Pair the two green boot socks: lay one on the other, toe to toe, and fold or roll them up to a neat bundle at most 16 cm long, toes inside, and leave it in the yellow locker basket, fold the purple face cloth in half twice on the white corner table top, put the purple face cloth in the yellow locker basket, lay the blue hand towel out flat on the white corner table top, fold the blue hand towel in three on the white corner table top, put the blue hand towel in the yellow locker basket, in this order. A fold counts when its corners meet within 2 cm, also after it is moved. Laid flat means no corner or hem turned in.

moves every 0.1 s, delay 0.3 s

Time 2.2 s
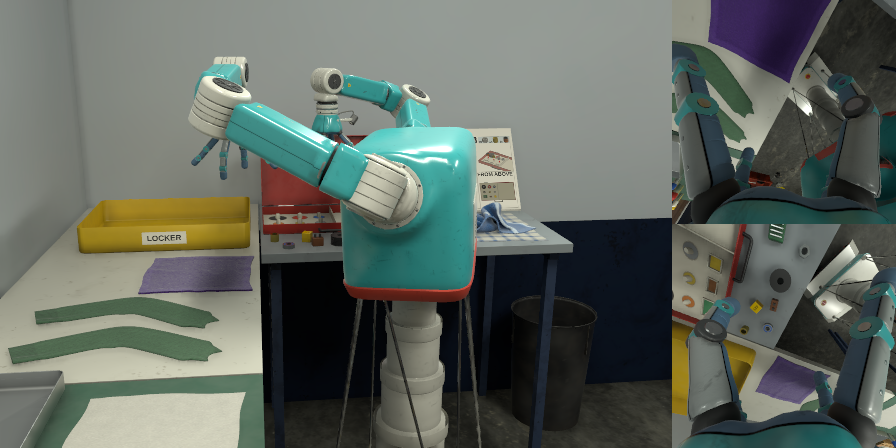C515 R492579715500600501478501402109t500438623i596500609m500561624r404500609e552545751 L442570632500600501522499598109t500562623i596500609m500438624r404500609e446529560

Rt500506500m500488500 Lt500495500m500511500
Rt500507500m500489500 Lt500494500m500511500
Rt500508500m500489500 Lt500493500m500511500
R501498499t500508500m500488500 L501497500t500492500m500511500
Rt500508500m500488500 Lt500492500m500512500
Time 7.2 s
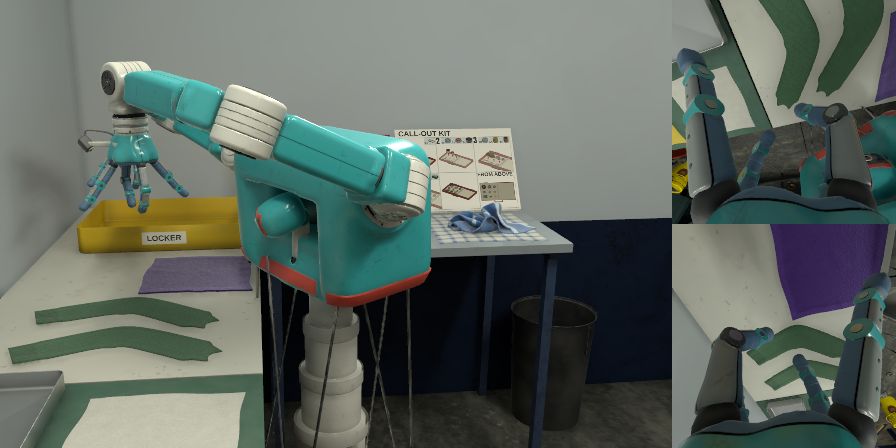C515 R379579638500600500559500419034t500476623i592500612m500524623r408500612e391546707 L410570547500600501441499581034t500524623i592500612m500476623r408500612e467528503

R485519480500481500500t500501500i504500496m500499500r496500496e485510483 L506524515500539500500
R485520480499480500500e485513481 L507524516500540500500
R485520478499480500500e485514480 L507524516500540500500
R484520476499480501500e486511478 L507524517500540500500
R483519475499481501500 L508523518500539500500
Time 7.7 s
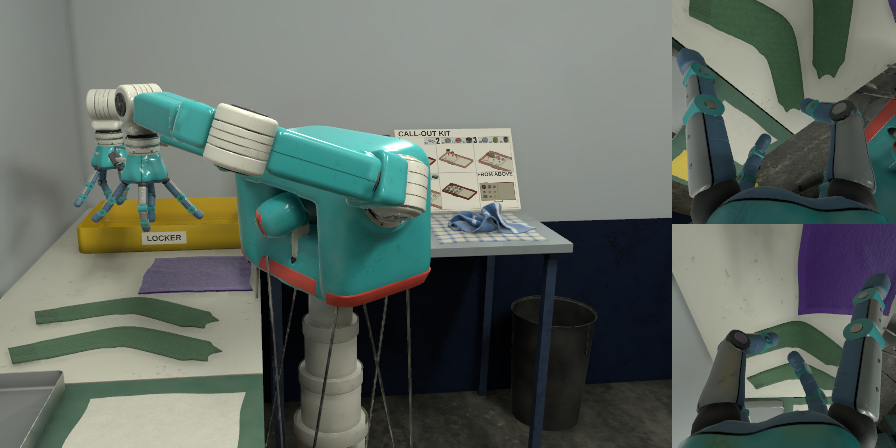C515 R371588628500600501579500439020t500482622i592500612m500516622r408500612e381554697 L413581555500600500495500600049t500532623i592500612m500469623r408500612e464535503

R483518476500481500500 L508523518500539500500
R483519477500480500500 L507523518500540500500
R483519476499480501500 L507524518500540500500
R484519477499481501500 L508524518500539500500
R484519476499481500500 L508524519500540500500
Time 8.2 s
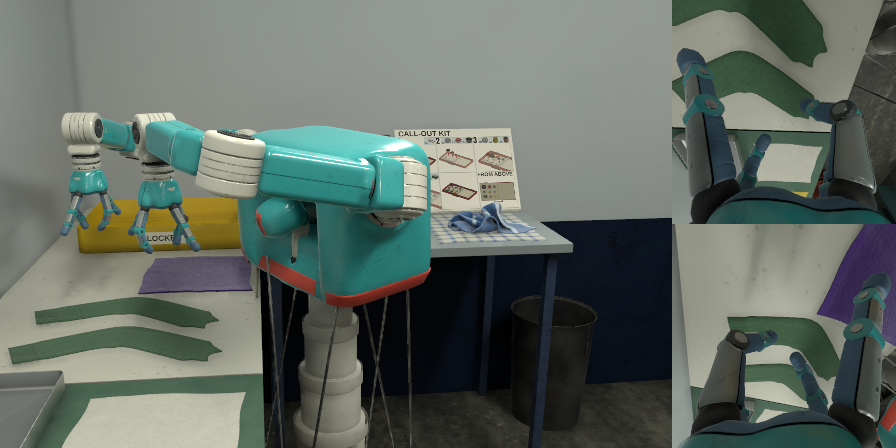C515 R362599614500600501596500473024t500481623i592500612m500519623r408500612e373562685 L416594564500600500565500576050t500532623i592500612m500468623r408500612e459544505

R483520475500480500500 L508524519500540500500
R481521474500480501500 L508525520500540500500
R480522473499481501500 L509526520500539500500
R481522473499481500500 L509527521500538500500
R482521474499483501500 L508526520500535500500
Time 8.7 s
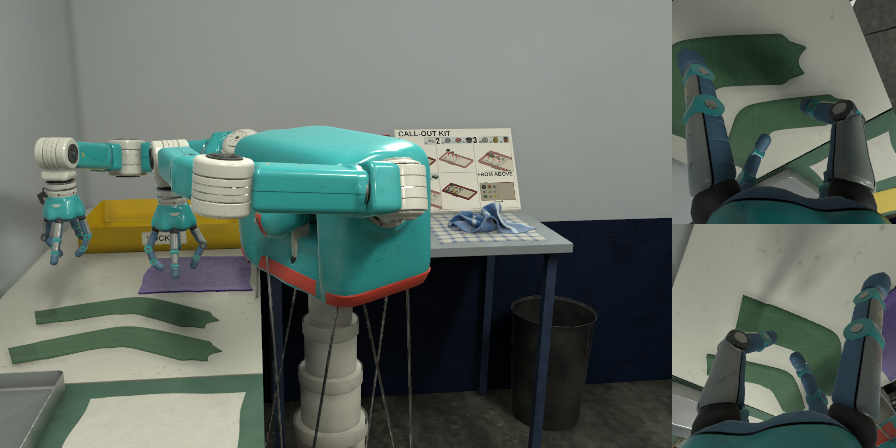C515 R352611601501600501600499509024t500481623i592500612m500519623r408500612e369570672 L420608574500600500599500512050t500532623i592500612m500468623r408500612e455553509

R485516479499487501500 L506520516500527500500
R490510487500491501500 L504513510500517500500
R496504494 L503505505500508500500
hold
hold
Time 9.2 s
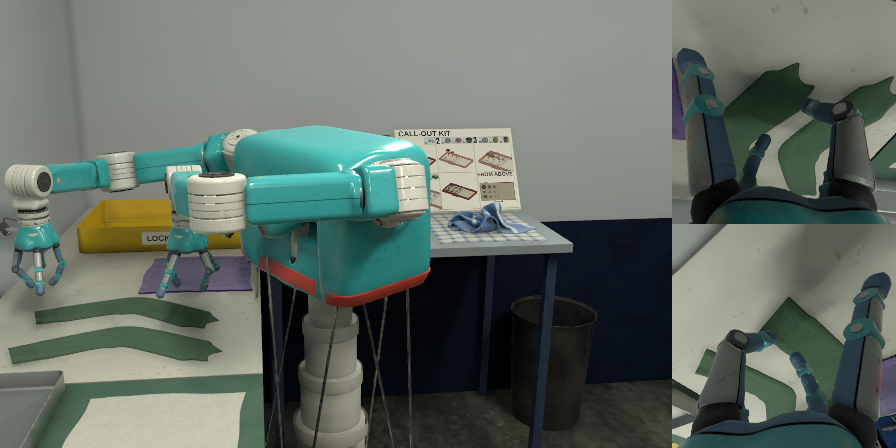C515 R343622588501600500592500538025t500481623i592500612m500519623r408500612e367576656 L423621584500600500588500453050t500532623i592500612m500468623r408500612e452562516

L501499501500500500500
hold
R501502501 L501503500
R500508501 L502508500
R500515500 L503516500
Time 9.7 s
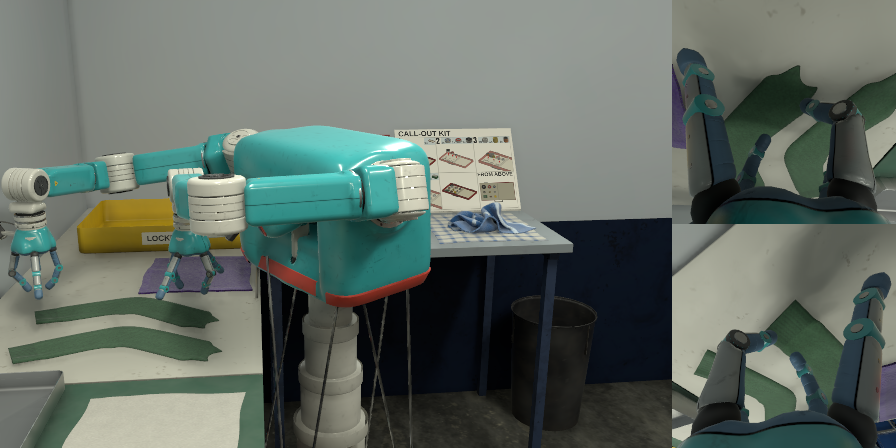C515 R342623587500600500592500540025t500481623i592500612m500519623r408500612e367577654 L424623584500600500586500449050t500532623i592500612m500468623r408500612e451563517

R500520500 L503521500
R500521501 L503521500
R500518501499500500500 L502518501
R500512501 L501513501
R501507500 L501507501
